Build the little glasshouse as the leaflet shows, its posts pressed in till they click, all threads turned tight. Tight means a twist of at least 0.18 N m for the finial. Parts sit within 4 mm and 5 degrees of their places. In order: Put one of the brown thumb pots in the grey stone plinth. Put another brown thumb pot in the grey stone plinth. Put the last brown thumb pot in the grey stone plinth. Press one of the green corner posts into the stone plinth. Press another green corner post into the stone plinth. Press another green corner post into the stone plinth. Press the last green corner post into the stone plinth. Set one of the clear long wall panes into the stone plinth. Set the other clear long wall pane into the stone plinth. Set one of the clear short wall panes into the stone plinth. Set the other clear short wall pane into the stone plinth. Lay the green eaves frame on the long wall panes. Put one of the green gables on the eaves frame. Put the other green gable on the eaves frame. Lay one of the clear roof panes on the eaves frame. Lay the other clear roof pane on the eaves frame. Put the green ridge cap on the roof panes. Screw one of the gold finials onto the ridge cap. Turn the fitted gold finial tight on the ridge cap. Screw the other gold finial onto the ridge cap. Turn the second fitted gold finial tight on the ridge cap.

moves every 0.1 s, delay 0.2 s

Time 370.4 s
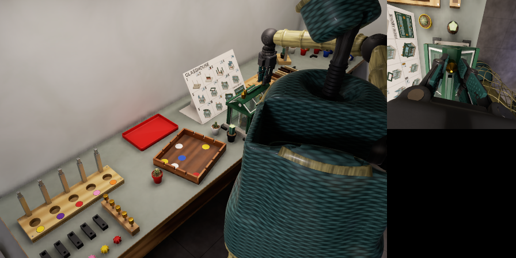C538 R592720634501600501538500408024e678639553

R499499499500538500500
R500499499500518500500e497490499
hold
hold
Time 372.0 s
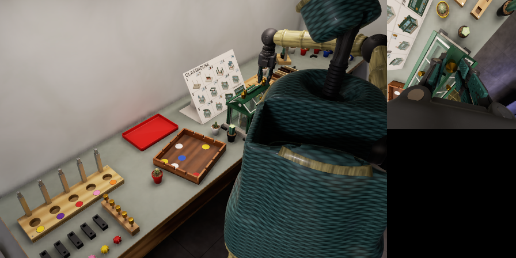C538 R592720634501600501594500465030e679642553

R500500500500450499500e501509501
R500499500500469500470
R500500499500508500500
R500500500500536500500e498495500
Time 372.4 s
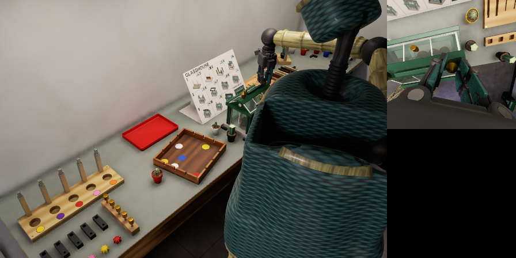C538 R591720634501600501589499545030e680645553

R500500499500546500500
R500500499500549500500e498494500
R500500499500549500500e498495500
R500500499500548500500e498495500
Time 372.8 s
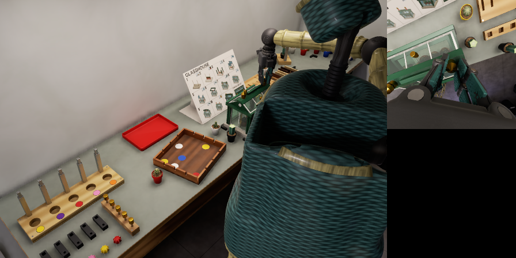C538 R592720634501600501600499497023e679642553

R500500499500548500500
R500500499500549500500e497493500
R500499499500548500500e498496500
R500499499500548500500
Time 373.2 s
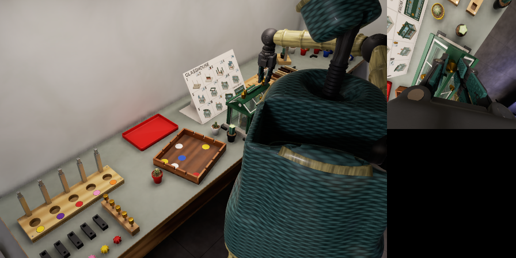C538 R592720634501600501579500439024e678640553

R500499499501548500500e497492500
R499499499501539500500
R500499499500521500500
hold
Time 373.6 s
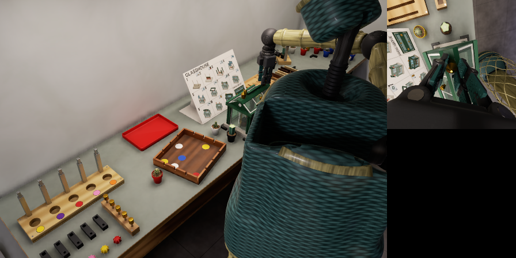C538 R592720634501600501519501402024e677637553

hold
R500499499500507500500
R500499499500513500500
R500499499500510500500e500500500
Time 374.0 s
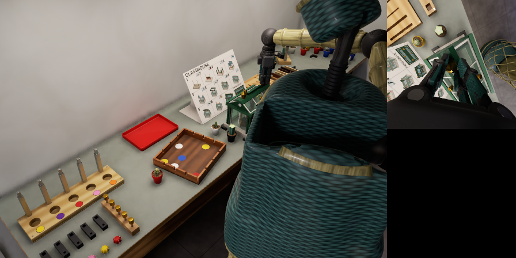C538 R592720634501600501500501400023e677636553

hold
hold
R499499499500501500500
hold
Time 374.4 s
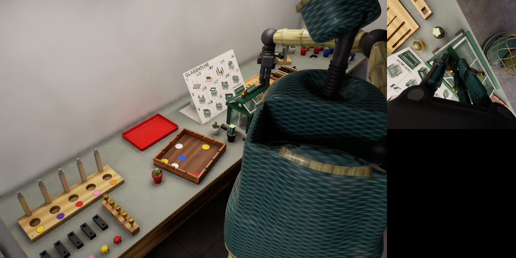C538 R592720634501600501489501401023e677636553

R499499499500500500517
hold
hold
hold
R500499501
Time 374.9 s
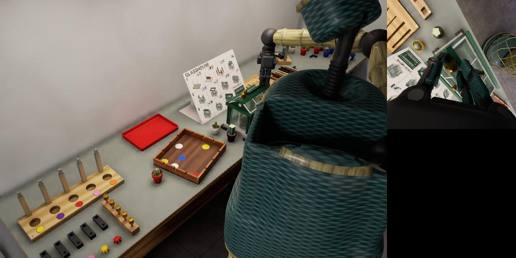C538 R591720634501600501488501401040e677636553

R500490500
R500478499
R502465494e506481495
R503458486e512477492
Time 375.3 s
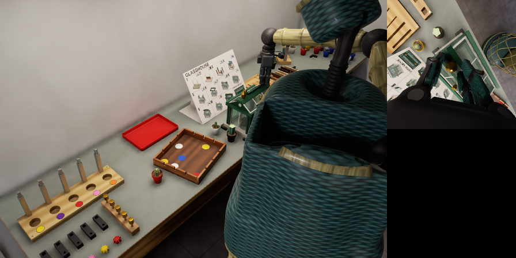C538 R591718634501600501488501401040e677635553

R507462472e523474487
R511471460e531474483
R513476455e533477482
R512480458e529480483
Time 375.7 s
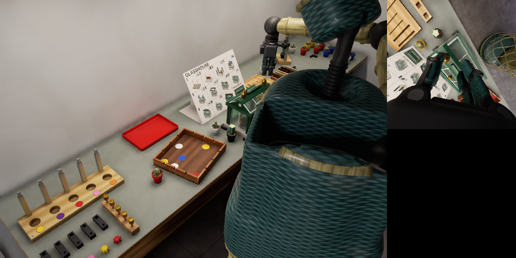C538 R594701625501600501489502401040e686622547

R508485467e520485487
R505491478e513491491
R502496489e506496496
hold
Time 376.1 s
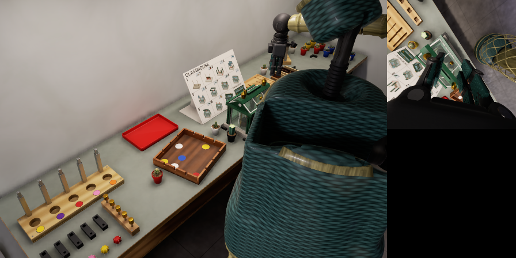C538 R598693609501600502489502401040e696615541

R500500500
hold
hold
hold
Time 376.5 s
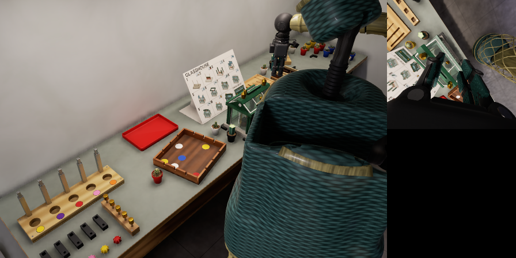C538 R599692607501600501488501401040e697614540

hold
hold
hold
hold
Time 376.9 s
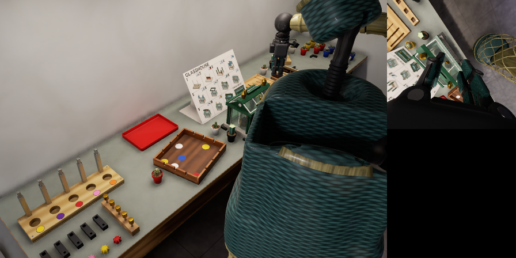C538 R599692607501600501488501401040e697614540

hold
hold
hold
hold
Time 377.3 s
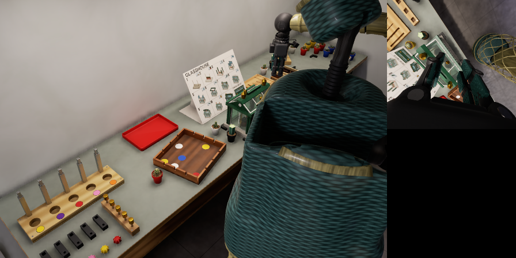C538 R599692607501600501488501401040e697614540

done
